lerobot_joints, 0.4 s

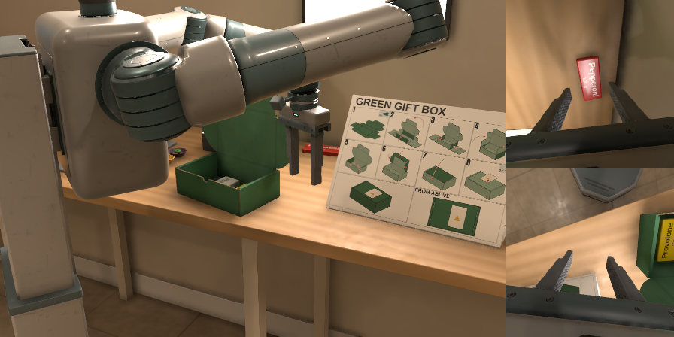R joints 102 11 -110 112 -88 69 -91, 491 31 130, 3 0 -100, -17 99 0, 68. L joints 91 46 -108 62 102 -60 -34, 779 442 90, 23 -12 -97, 73 68 9, 75. Torso joints 778. Base. Camera -141 -1013 633, 40 84 -37, 90 -44 -3
{"right_j1.pos": 101.9, "right_j2.pos": 10.6, "right_j3.pos": -110.4, "right_j4.pos": 111.8, "right_j5.pos": -87.8, "right_j6.pos": 69.0, "right_j7.pos": -90.7, "right_grip.pos": 53, "left_j1.pos": 90.5, "left_j2.pos": 45.6, "left_j3.pos": -107.6, "left_j4.pos": 61.8, "left_j5.pos": 102.3, "left_j6.pos": -60.4, "left_j7.pos": -34.3, "left_grip.pos": 58, "t1.pos": 777.6, "forward.pos": 0.0, "left.pos": 0.0, "turn_left.pos": 0.0}

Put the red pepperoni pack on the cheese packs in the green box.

{"right_j1.pos": 101.8, "right_j2.pos": 10.6, "right_j3.pos": -110.4, "right_j4.pos": 111.9, "right_j5.pos": -87.9, "right_j6.pos": 69.0, "right_j7.pos": -90.6, "right_grip.pos": 53, "left_j1.pos": 84.1, "left_j2.pos": 41.1, "left_j3.pos": -107.1, "left_j4.pos": 53.5, "left_j5.pos": 104.2, "left_j6.pos": -56.0, "left_j7.pos": -38.7, "left_grip.pos": 55, "t1.pos": 778.2, "forward.pos": 0.0, "left.pos": 0.1, "turn_left.pos": 0.0}
